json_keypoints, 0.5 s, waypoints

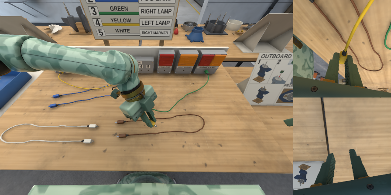R 323 -468 126, 14 3 -99, -20 98 0, 30. L 340 -16 83, -30 -39 -87, 80 -60 0, 13. Base. Head 0 53. Camera 192 0 426, 60 0 -80, 0 -100 0
{"right": {"points": [305.7, -471.4, 244.4, 327.8, -492.7, 125.7, 317.8, -444.0, 125.5]}, "left": {"points": [376.1, 31.2, 187.4, 353.3, -25.9, 83.1, 327.2, -6.1, 83.1]}, "base": [0.0, 0.0, 0.000], "head": [-0.001, 0.931]}

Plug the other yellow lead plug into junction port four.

{"right": {"points": [305.8, -471.1, 244.5, 327.9, -492.4, 125.9, 317.9, -443.7, 125.7]}, "left": {"points": [429.9, 53.2, 194.1, 435.8, -6.7, 89.8, 415.8, -5.1, 89.7]}, "base": [0.1, 0.1, 0.000]}
